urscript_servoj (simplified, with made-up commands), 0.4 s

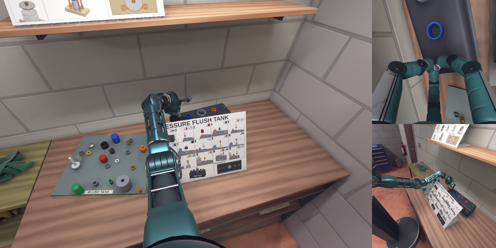R joints -13 54 51 -50 -57 -128, 771 44 182, 40 -24 -88, -77 44 -47, 8, tips 0 -9 150, 13 8 152, -11 6 152. Torso joints 683. Base. Camera 112 0 751, 71 0 -70, 0 -100 0
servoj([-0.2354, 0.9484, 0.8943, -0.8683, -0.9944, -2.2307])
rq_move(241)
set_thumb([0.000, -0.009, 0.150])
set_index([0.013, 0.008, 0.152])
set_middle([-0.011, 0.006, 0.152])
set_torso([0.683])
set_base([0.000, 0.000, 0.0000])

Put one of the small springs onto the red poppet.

servoj([-0.2353, 0.9458, 0.8824, -0.8765, -0.9844, -2.2167])
rq_move(255)
set_thumb([0.000, -0.009, 0.151])
set_index([0.007, 0.004, 0.149])
set_middle([-0.005, 0.004, 0.149])
set_base([0.000, 0.000, 0.0001])
